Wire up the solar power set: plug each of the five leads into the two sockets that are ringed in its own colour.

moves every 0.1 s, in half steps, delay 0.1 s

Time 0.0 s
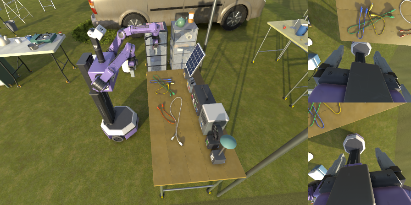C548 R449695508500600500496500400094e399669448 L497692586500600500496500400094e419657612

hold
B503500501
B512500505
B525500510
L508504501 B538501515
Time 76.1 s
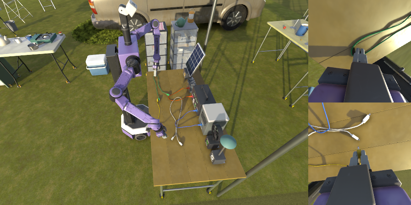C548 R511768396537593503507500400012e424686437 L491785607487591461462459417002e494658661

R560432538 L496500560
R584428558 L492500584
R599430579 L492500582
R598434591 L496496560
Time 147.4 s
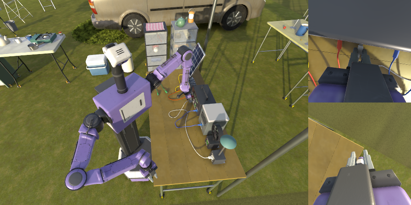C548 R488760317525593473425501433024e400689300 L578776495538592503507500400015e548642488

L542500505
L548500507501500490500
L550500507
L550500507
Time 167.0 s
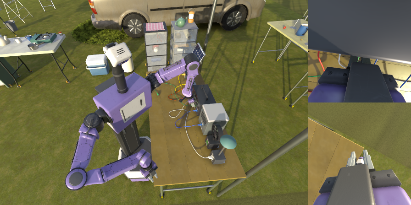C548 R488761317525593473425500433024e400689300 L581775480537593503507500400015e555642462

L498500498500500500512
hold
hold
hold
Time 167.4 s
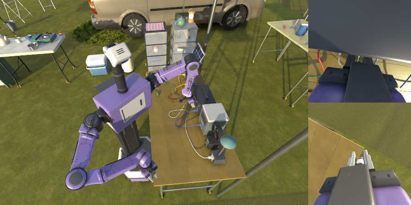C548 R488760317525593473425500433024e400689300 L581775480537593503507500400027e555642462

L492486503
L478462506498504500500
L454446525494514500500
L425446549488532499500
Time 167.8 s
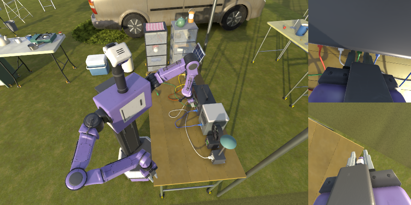C548 R488761317525593473425500433024e400689300 L580773481537593503506500400027e554640462

L399466569484548501490e452470619
L380486578480556503500e478504585
L374500582480558505500e511536545
L370502579479558509500e526556538
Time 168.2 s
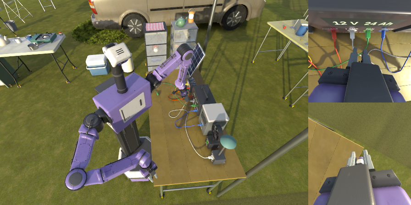C548 R488760318525593473425501433024e400690300 L562766493536592483478491403017e547635480

L368502577481558511500e520560554
L366502579481560513500e510560567
L366504583483560513500e501564572
L366504585483560513500e495566570
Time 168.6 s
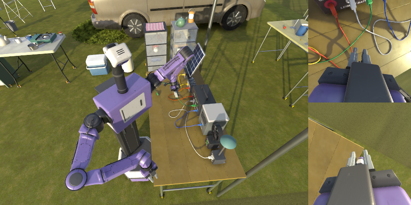C548 R488761317525593473425501433024e400689300 L540766506521590462447478418017e549646491

L366506585485560515500e494570566
L366508583487560517500e490572561
L375514576489558517500e488570553
L393524565491550515500e487564545
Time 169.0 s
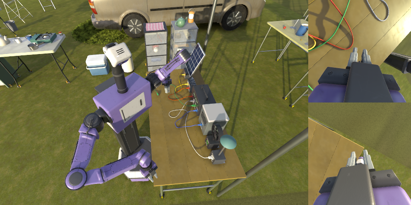C548 R488760318525593473425501433024e400689300 L519767519501587452427467440017e548655500

L420528551493540512500
L448528535497528508500
L471522520500518506500
hold
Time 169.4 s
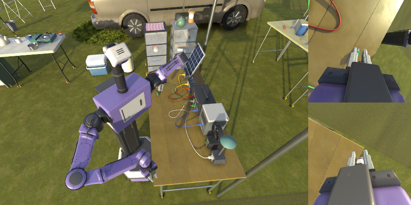C548 R488760318525593473425500433024e400689300 L503772529480584450417459464017e545666507

hold
hold
hold
L494532506500502500500
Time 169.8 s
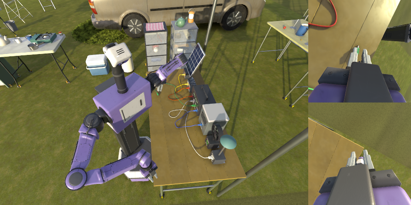C548 R488760317525593473425500433024e400689300 L502773530478584450416458466017e545667507

L487560509
L487566509
L492546505500502500500
L492520499
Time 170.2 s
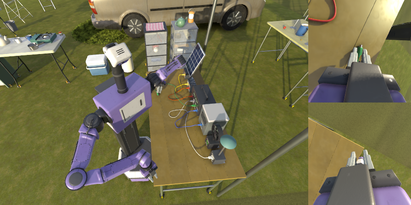C548 R488760318525593473425500433024e400689300 L500782531477584450416457467017e543674511

L486506495
L485504491
L482508493502500496500
L486510495505500484500
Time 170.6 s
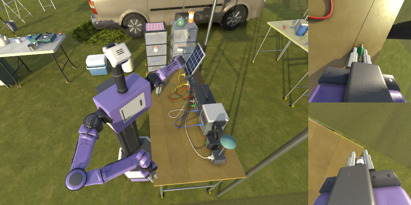C548 R488761317525593473425501433024e400689300 L497782531477584451416458467017e543674511

L488510495512500471500
L486506497515500459500
L486504497517500455500
L482506501517500455500
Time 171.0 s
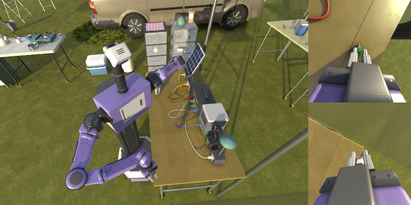C548 R488761317525593473425500433024e400689300 L495784530495590457409478465017e542675512

L484506505517500457500
L488504505512500469500
hold
hold
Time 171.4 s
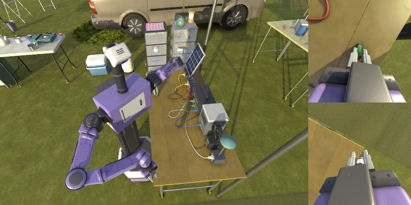C548 R488760318525593473425500433024e400689300 L493785531514593465407500464017e539680515

L500500500500500500483
hold
hold
hold
hold
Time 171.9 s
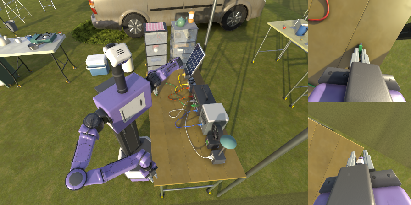C548 R488760317525593473425500433024e400689300 L493785531514593465407500464009e539680515

hold
L500500500500500500515
hold
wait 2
L500488498500500502500
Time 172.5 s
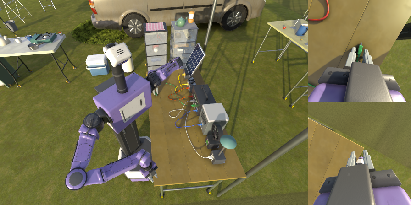C548 R488760318525593473425500433024e400689300 L493785531514593465407500464024e539680515

L502468498500500506500
L506452498493500518500
L512448497485500537500
L516456495479500551500
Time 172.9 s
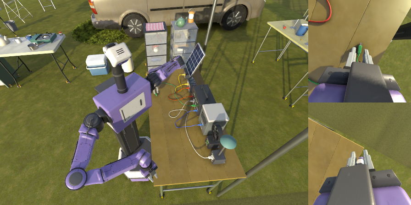C548 R488760317525593473425500433024e400689300 L494778530505592461407490464024e542674512

L518466497480500553500e518456475
L516476499485500543500e511470483
L512484499490500529500
L506490498493500520500
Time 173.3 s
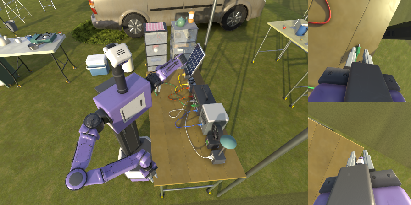C548 R488761317525593473425500433024e400690300 L497774530482586453413464466024e545669508

hold
hold
hold
hold
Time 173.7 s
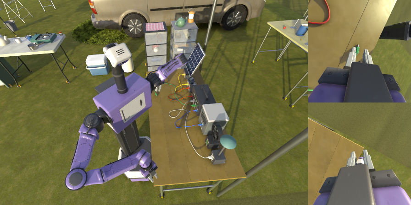C548 R488760317525593473425500433024e400690300 L497773529477584451416458467024e545668508

L498532500500500500493
L496560500
L496566498
L496546500
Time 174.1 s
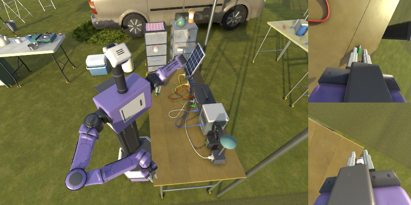C548 R488761317525593473425501433024e400690300 L497779529477584451416457467017e544671509

L492520497
L486506495
L482506493
L482508493500500496500
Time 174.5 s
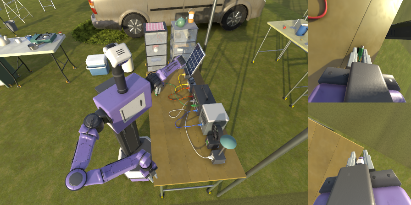C548 R488761317525593473425501433024e400689300 L496782529477584451416457467018e543674511

L486512495505500482500
L490512495512500469500
L490512499517500459500
L486506499517500455500
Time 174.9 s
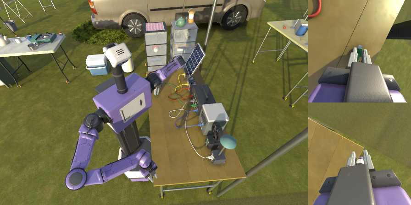C548 R488760318525593473425500433024e400690300 L493784528489589455411471465017e542675512

L482506501517500455500
L482506505517500457500
L488504505512500471500
L494502504507500484500
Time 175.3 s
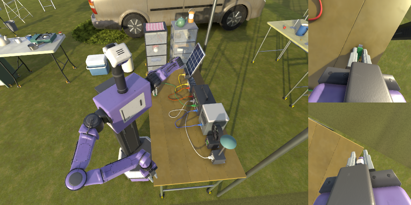C548 R488760317525593473425501433024e400690300 L490785528510592463407496464017e540679514

hold
L500500500500500498483
hold
L500500500
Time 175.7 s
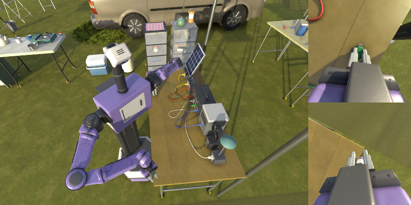C548 R488760317525593473425500433024e400690300 L490785529514593465407500464015e539681515

hold
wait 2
L507470490498498500500
L514444477494492498500
L534428442486484495500
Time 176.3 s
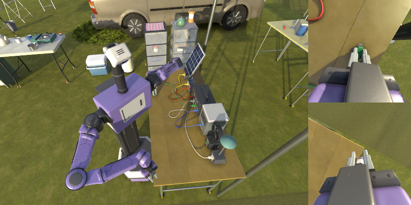C548 R488760318525593473425500433024e400690300 L490784528514592465407500463015e539680515

L554434407481474491500
L572450383475468486500e526438470
L585464373475466484500
L598472384475462482500
